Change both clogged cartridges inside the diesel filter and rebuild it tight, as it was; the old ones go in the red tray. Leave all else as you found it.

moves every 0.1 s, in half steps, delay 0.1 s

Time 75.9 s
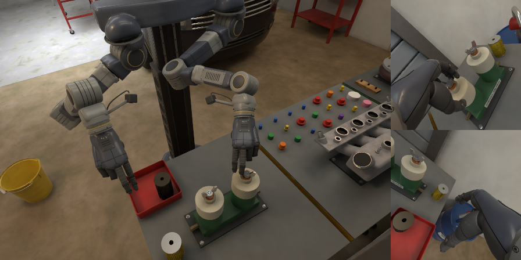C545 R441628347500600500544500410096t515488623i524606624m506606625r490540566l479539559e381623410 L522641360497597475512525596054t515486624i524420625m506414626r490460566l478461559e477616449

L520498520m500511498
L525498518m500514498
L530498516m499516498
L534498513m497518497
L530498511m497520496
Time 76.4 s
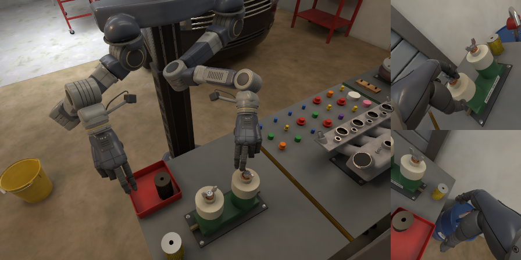C545 R441629347500600500544500410096t515488623i524606624m506606625r490540566l479539559e381623410 L524641362496597476514525596055t515486624i524421626m510412626r490460566l478461559e478616448

Lm496521496
Lm495522495
Lm494524494
Lm494525494
Lm494525493
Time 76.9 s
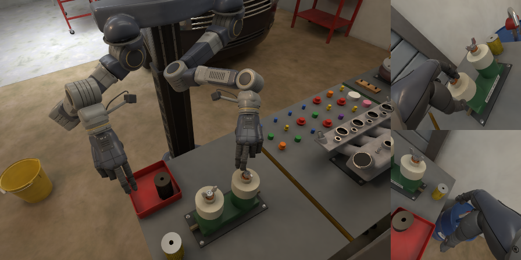C545 R441629347500600500544500410096t515488623i524606624m506606625r490540566l479539559e381623410 L525640362496597476515525596054t515486624i524421626m510414626r490460566l478461559e479617447

Lm495526493
Lm495527492
Lm495527492
Lm495528491
hold
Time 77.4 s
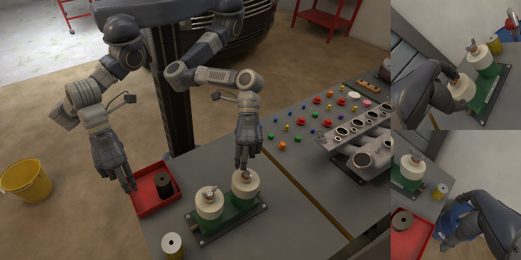C545 R441629347500600500544500410096t515488623i524606624m506606625r490540566l479539559e381623410 L525640362495597476515525596052t515486624i524421626m508416626r490460566l478461559e479616447

Lm496528490
R504494506 L525500514m496528490
R500482504 L513500511m497529490
R499478504 L502498507e487496512
R499494504 L499498504m499527490e488494510
